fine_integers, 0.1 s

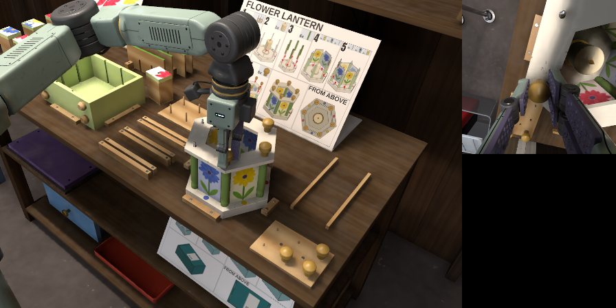R 482 -379 165, -1 0 -100, 99 -13 -1, 23. Camera -140 -526 701, 75 17 -64, 25 -97 4
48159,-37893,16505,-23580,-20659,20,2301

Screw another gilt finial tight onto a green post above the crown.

48153,-37886,16407,-23490,-20761,21,3321
